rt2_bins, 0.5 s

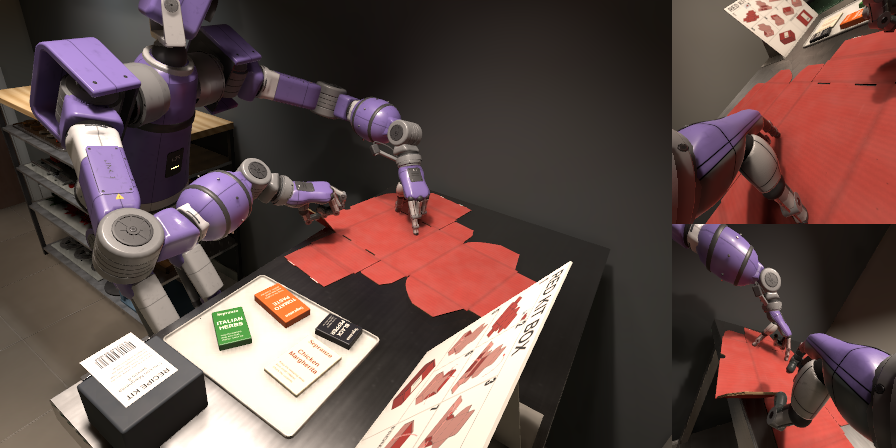R 417 96 56, 23 41 -88, 72 54 44, 21, tips 19 22 105, 17 72 107, 6 44 74, -10 40 66. L 560 265 12, 1 1 -100, -68 73 0, 74, tips 13 14 122, 15 -107 123, 6 -43 74, -10 -40 66. Base. Camera 818 -703 558, -37 78 -50, 89 46 5

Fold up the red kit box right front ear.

0 145 177 123 68 149 125 201 126 128 129 128 128 128 128 128 128 128 128 128 128 128 128 128 128 128 99 129 127 128 128 134 129 128 128 128 128 128 128 128 128 128
